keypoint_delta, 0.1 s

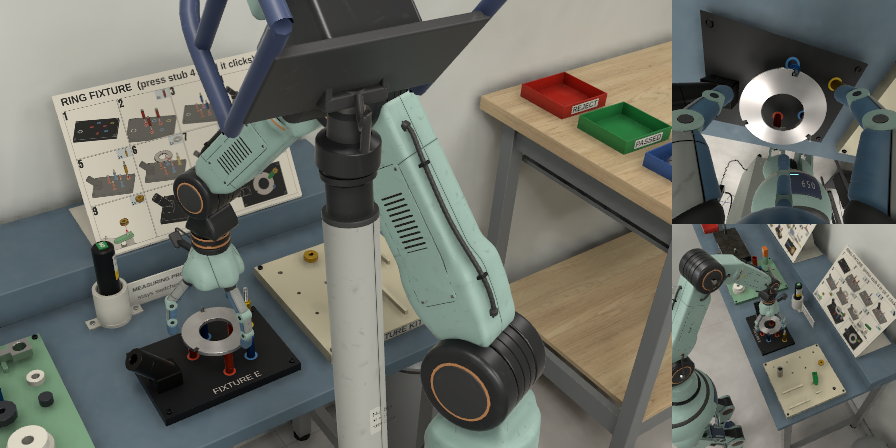R -178 902 1027, -1 100 -1, 96 1 29, 123, tips 0 -70 147, 60 35 147, -60 34 147. Base. Camera 978, 1 57 82, 100 -2 0

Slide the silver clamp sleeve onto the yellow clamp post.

R505486501516499506479501497t500512500i490494500m510495500 B500500500
